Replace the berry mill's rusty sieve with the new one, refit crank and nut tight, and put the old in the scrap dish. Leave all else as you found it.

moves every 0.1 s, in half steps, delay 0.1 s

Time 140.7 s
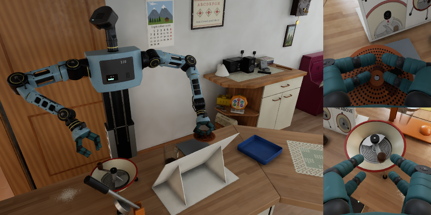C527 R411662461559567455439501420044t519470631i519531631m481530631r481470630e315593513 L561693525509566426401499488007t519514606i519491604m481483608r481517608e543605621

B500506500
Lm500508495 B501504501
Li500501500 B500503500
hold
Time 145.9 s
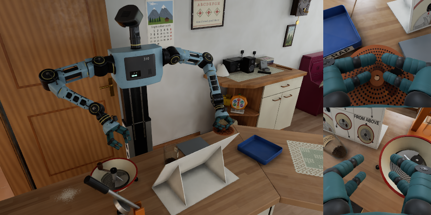C527 R446662473560567456440501420044t519470631i519531631m481530631r481470630e349593524 L595692539510566426401499486007t519514606i519491604m481483608r481517608e575605636

B501511501
Lm500508495 B501510501
Li500501500 B501509500
B500508500
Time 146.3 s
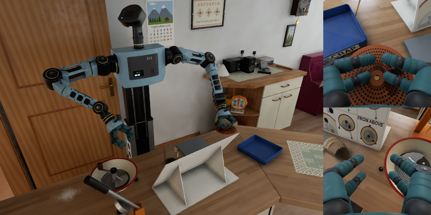C527 R450662475560567456441501420044t519470631i519531631m481530631r481470630e353593526 L599692542510566426401499486008t519514606i519490604m481483608r481517608e579605638

B500507500
B500506501
B500504500
Li500499500
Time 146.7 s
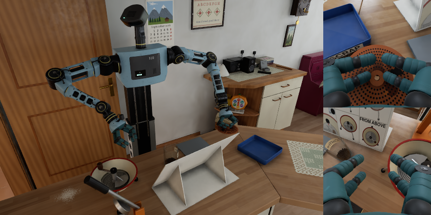C527 R453662476560567456441501419044t519470631i519531631m481530631r481470630e356593527 L602692543510566426401499486007t519514606i519491604m481483608r481517608e582605639

Lm500507496
B500501501
B500503501
Lm500508495 B500505500
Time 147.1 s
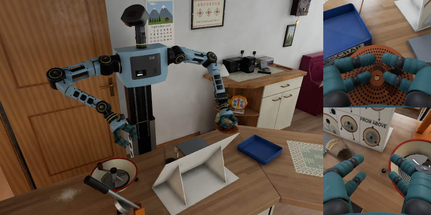C527 R453662476560567456441501419044t519470631i519531631m481530631r481470630e356593527 L602692543510566426401499486007t519514606i519490604m481483608r481517608e582605639

Li500501500 B500507500
B500508500
B501509501
B501509501
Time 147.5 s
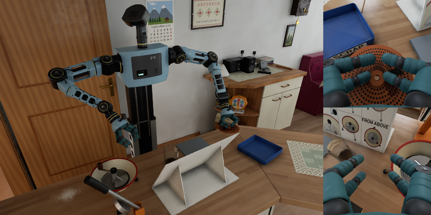C527 R456662478560567456441501419044t519470631i519531631m481530631r481470630e359593528 L605692544510566426401500486007t519514606i519491604m481483608r481517608e585605640

B500510501
Li500499500 B500511500
B501511500
Lm500507496 B501510501
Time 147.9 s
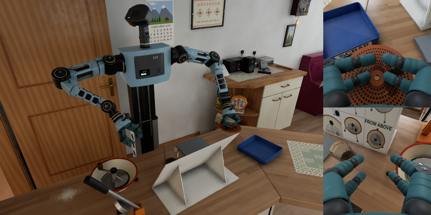C527 R460662479560567457441501419044t519470631i519531631m481530631r481470630e363593529 L608692546510566426401500486007t519514606i519491604m481483608r481517608e589605642

B500510501
Lm500508495 B500509500
Li500501500 B500508500
B500507501
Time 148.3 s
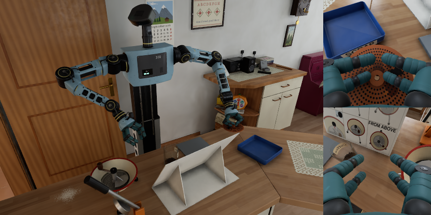C527 R464662481560567457441501419044t519470631i519531631m481530631r481470630e367593531 L613692548510566426401499486008t519514606i519490604m481483608r481517608e592605644

B500506501
hold
B500502500
Li500499500
